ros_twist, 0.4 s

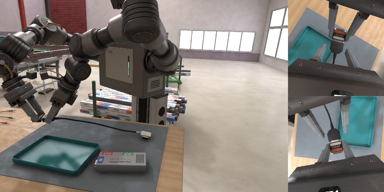R 566 58 100, -36 34 -87, 68 74 1, 39. L 530 91 99, 38 -33 -86, -67 -75 0, 62. Base. Camera 813 809 404, -70 -65 -30, -68 73 3

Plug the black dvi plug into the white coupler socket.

right_twist: {linear: {x: 0.001, y: 0.000, z: 0.001}, angular: {x: 0.00, y: 0.00, z: 0.00}}
right_gripper: {position: 0.001}
left_twist: {linear: {x: -0.012, y: 0.010, z: 0.022}, angular: {x: 0.00, y: 0.00, z: 0.00}}
left_gripper: {position: 0.062}
cmd_vel: {linear: {x: 0.000, y: 0.000}, angular: {z: 0.000}}
